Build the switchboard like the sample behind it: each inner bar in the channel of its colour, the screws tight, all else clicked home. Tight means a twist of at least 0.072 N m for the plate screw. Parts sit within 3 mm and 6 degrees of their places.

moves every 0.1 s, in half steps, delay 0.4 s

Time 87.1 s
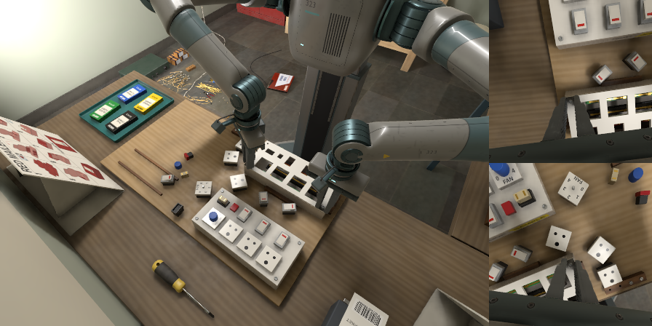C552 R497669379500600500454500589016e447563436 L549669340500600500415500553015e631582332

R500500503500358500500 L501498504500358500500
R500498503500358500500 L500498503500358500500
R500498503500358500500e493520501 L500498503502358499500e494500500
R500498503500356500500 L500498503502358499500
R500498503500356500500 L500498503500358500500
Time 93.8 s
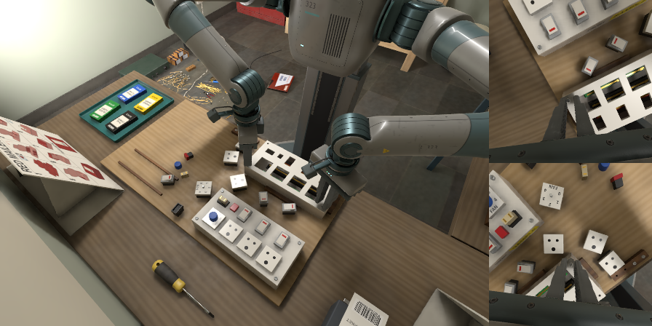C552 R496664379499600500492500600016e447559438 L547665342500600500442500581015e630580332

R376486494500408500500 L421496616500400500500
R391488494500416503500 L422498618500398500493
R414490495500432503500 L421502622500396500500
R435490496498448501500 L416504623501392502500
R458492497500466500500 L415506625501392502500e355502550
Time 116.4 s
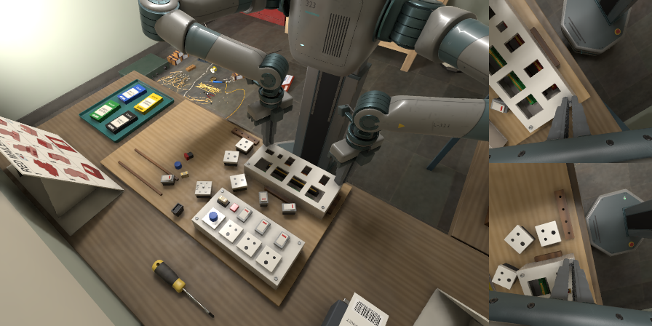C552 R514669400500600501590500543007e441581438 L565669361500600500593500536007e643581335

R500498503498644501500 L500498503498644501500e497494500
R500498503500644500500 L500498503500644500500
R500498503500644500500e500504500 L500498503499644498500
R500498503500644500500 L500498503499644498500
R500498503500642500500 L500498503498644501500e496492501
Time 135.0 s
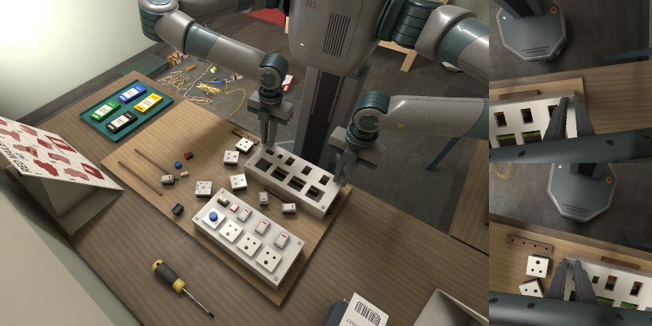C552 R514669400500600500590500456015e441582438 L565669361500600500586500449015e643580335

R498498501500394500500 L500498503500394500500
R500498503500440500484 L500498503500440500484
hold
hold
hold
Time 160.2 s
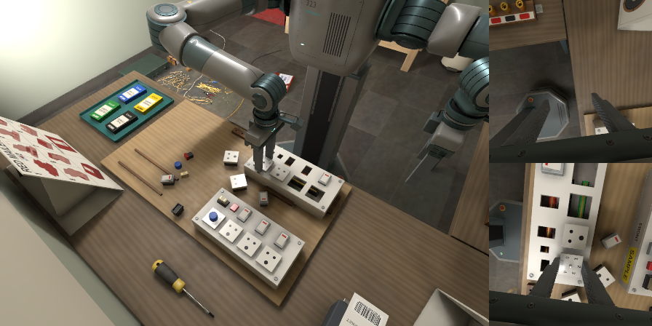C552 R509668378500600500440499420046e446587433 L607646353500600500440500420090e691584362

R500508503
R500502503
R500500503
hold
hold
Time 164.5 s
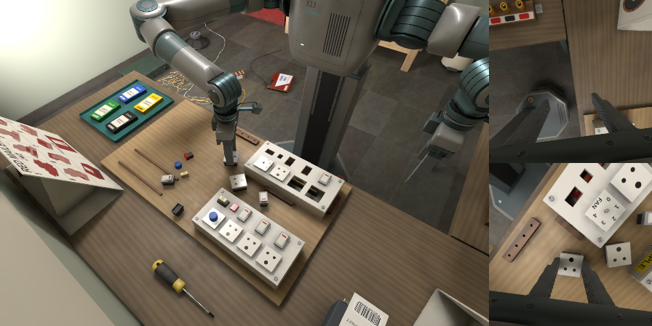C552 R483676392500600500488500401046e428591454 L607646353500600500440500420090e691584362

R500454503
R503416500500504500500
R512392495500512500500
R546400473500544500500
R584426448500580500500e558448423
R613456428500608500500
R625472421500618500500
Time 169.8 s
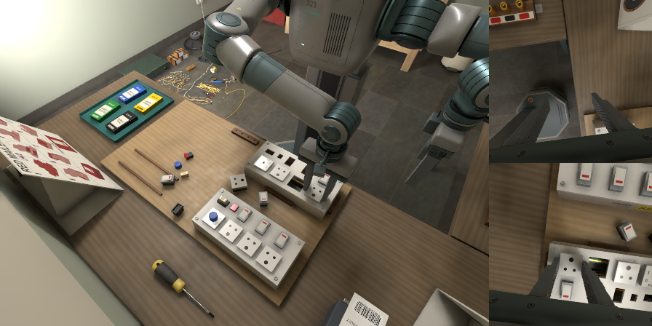C552 R545668351500600499420500560046e485584409 L607646353500600500440500420090e690584361

R500500506503500500506
hold
hold
R500486503
R497466503
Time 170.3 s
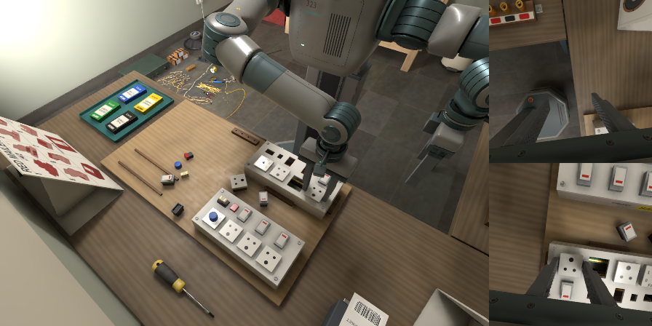C552 R545668351500600499420500561052e484583409 L607646353500600500440500420090e690584361

R470452502499486498500
R429454504499462498500
R382468505500438500500
R351486505500422500500
R348504505500420500483
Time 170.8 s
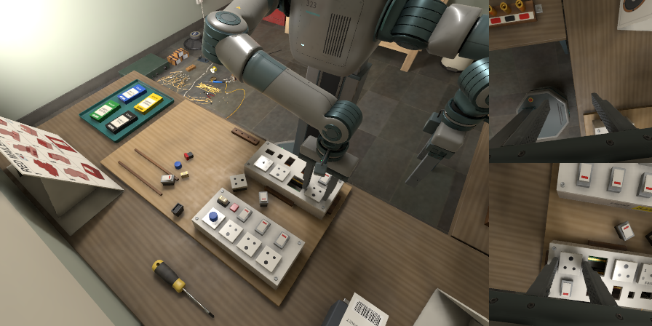C552 R545666351500600500420500560052e485582409 L607646353500600500440500420090e690584361

R361522505500426500500
R395534504498444501500
R437542504500466503500
R474538504
hold
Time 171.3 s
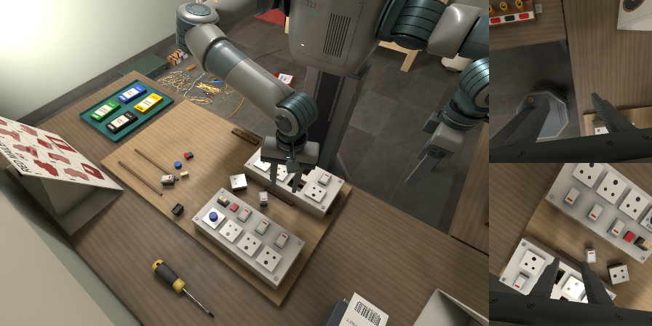C552 R519662352500600500401500517035e468580417 L606646353500600500440500420090e690584361

R497510503500498500500
hold
R498498504
hold
hold
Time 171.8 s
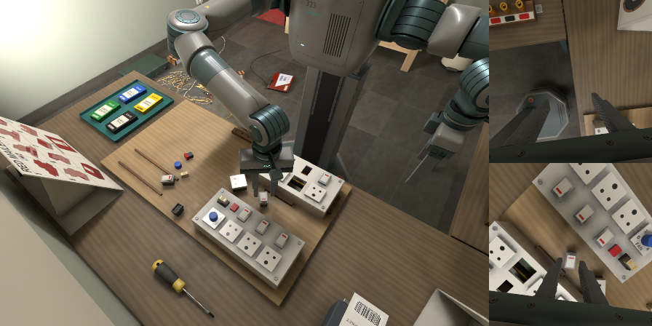C552 R508669352499600500400499497035e460586421 L607646353500600500440500420090e691584362

hold
R501498502
hold
hold
hold
R501512504
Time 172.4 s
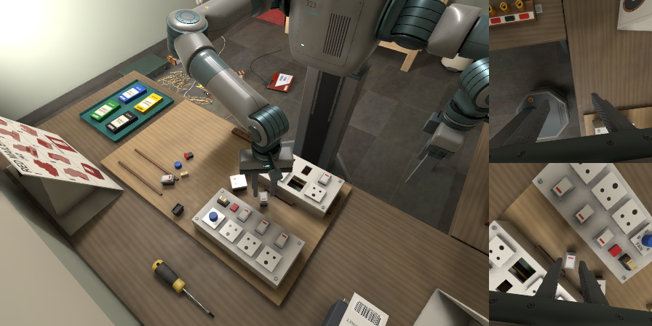C552 R508669352500600500400500497035e460586421 L607646353500600500440500420090e691584362

R501526504
R500532503
R498526501
R500516503
R500510503
R500506503
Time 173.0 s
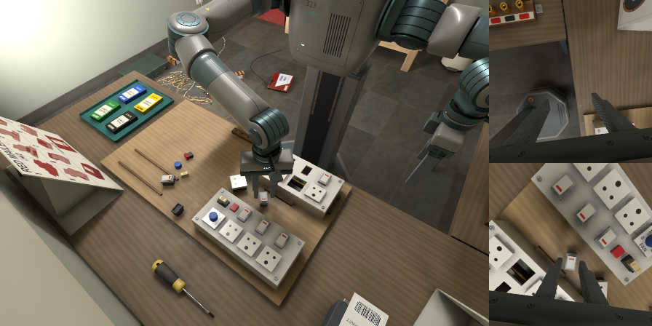C552 R508672352500600500400500497035e460587421 L607646353500600500440500420090e691584362

R500504503
hold
R500500503500500500465
R500498503
hold
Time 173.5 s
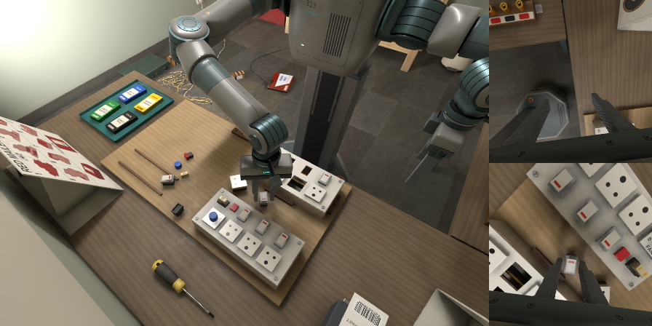C552 R508675352500600500400500497035e461590420 L607646353500600500440500420090e691584362

hold
R500494503
R500478503
R501458504500498500500
R507432508500486500500
R516418512500468500500
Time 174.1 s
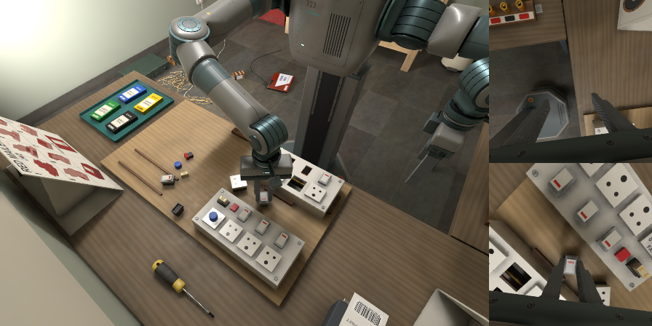C552 R508676352500600500400500497024e461590420 L607646353500600500440500420090e691584362

R531424521500438500500
R543444529500412500500
R550462533500394500500
R553476536500388500500
R556482536500386500500
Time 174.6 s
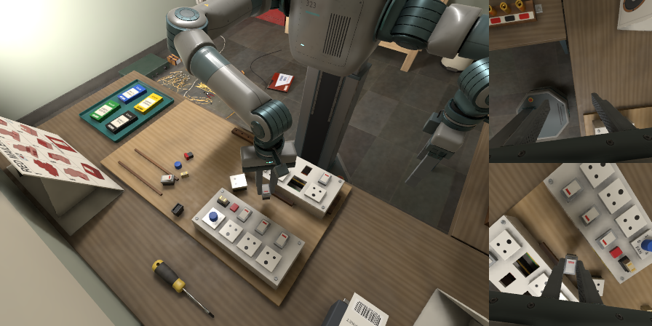C552 R510665353500600500401500485024e460584421 L606646353500600500440500420090e691584362

R556488536500386500500
R556490536502384499500
R556494536502384499500e522498486
R556496536500384500500e521500487
R554500538500386500500
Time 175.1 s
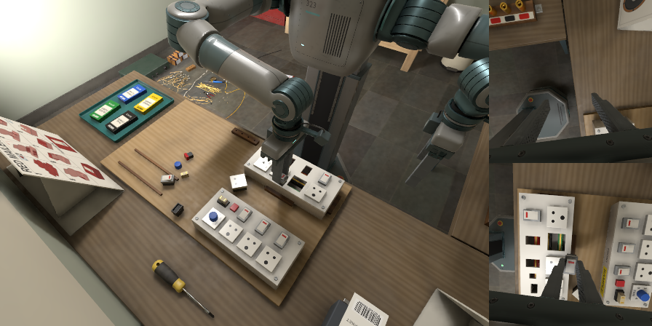C552 R521658359500600499440499420024e462580420 L607646353500600500440500420090e691584362

R554504538500386500500
R553508536500388500500
R549512532500398500500
R542514527500414500500
R528522520500440500500
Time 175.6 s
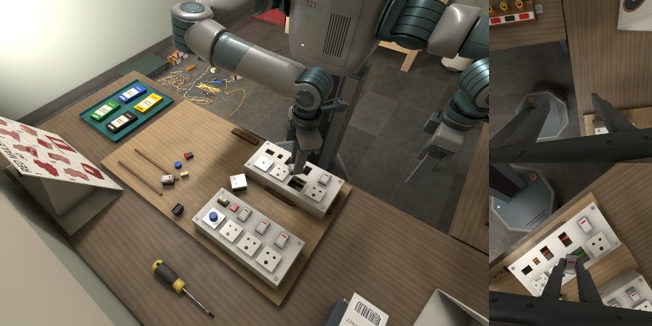C552 R533657366500600499521499402024e465580418 L607646353500600500440500420090e691584362

R517526514500464500500
R507522508500482500500
hold
hold
hold
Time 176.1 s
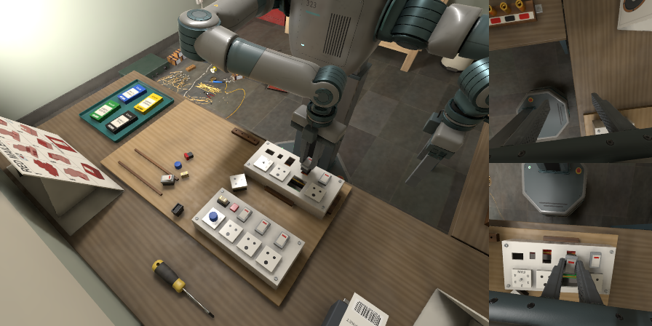C552 R542661372500600500576500435024e469584416 L607646353500600500440500420090e691584362

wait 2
R498500501500498500500
R498502501
R498504504
R498504504
R500504503
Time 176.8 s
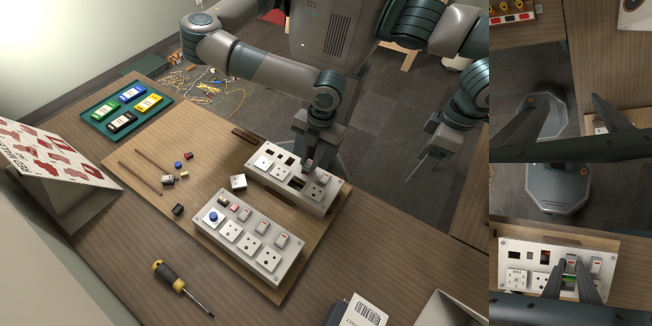C552 R542663372500600500579500439024e470586415 L607646353500600500440500420090e691584362

R500508503
R500512503
R500516503
R500518503
R500526503
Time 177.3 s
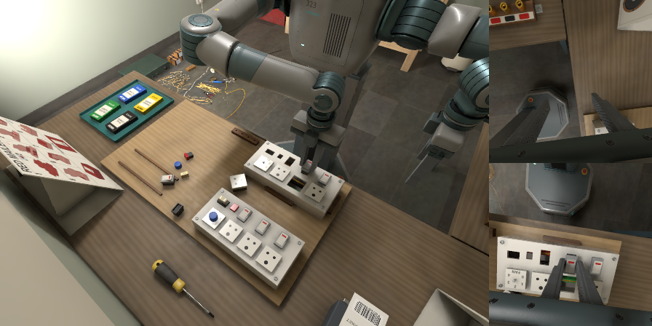C552 R542664372500600500580500440024e469586415 L607646353500600500440500420090e691584362

R500530503
R500534503
R500542503
R500536503
hold
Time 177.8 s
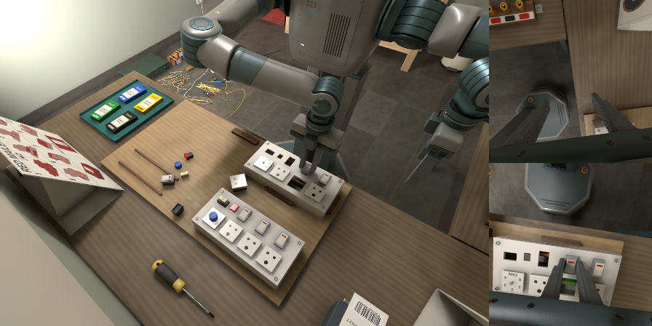C552 R542667372500600500580500440024e470588415 L607646353500600500440500420090e691584361

R500526503
R500514503
R500506503
R500500503
hold
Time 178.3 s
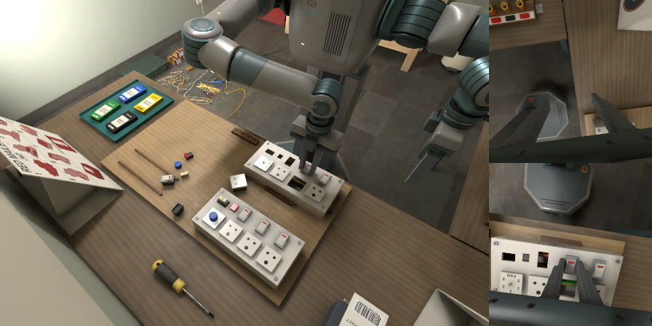C552 R542668372500600499580500440024e470589415 L607646353500600500440500420090e690583361

hold
hold
hold
hold
R500500503500500500510
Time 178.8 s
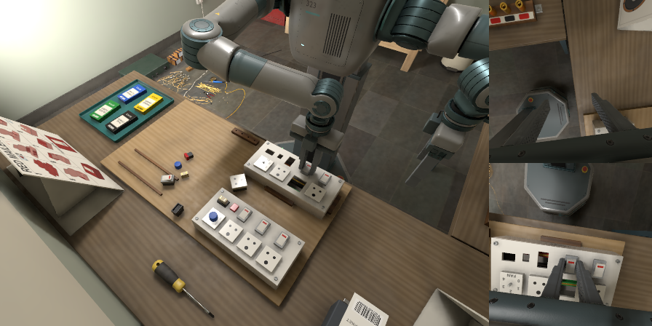C552 R542668372500600499580500440024e470589415 L607646353500600500440500420090e690584361

R500500503500500500506
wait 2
R500488503
R500470503
R483452502500492500500
R455442500500480500500
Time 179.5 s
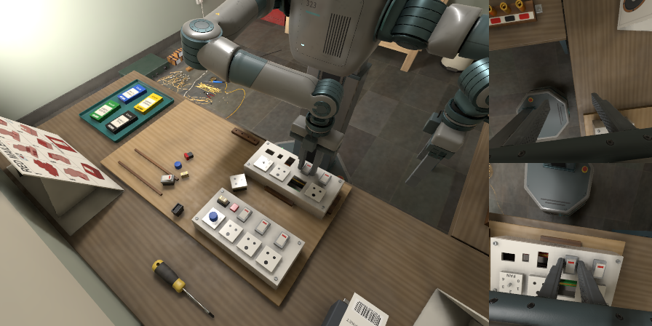C552 R542669372500600500580500440030e470589415 L607646353500600500440500420090e691584362

R418444494500464500500
R384458492500448500500
R363474489500438500527
R352486488500432500500
R352496488501430502500
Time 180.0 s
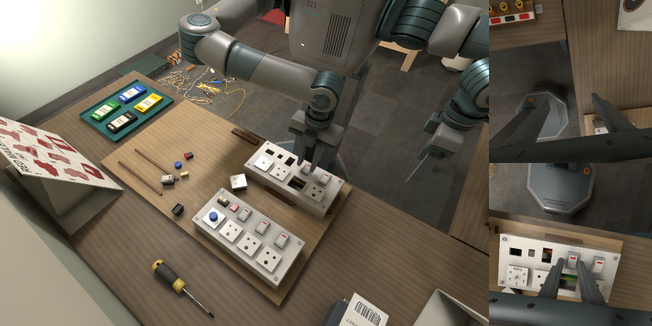C552 R540662372500600500582500443030e467585416 L607646353500600500440500420090e691584361

R350506490501430502500
R365518491500436503500
R386532494498448501500
R419540496498462501500
R456542498
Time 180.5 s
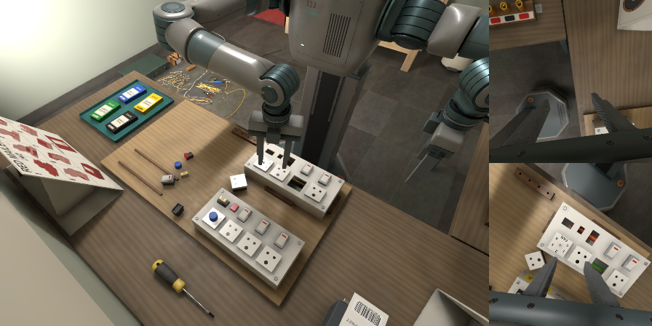C552 R512657369501600500599499483057e451584428 L606646353500600500440500420090e691584362

R483534499
hold
hold
R500500503
hold
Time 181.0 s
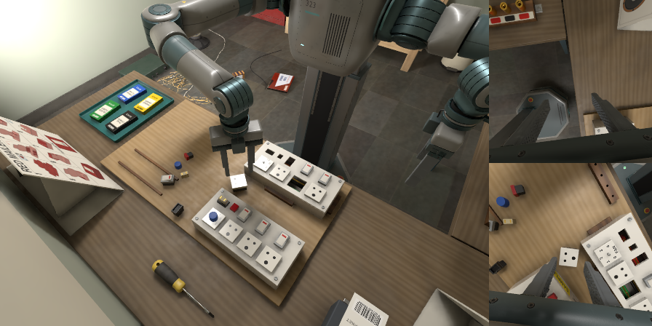C552 R490663367500600500598500519057e441589437 L606646353500600500440500420090e691584362

hold
R498510504e502502499
R500522506
R500532506
R500538503
R501534502
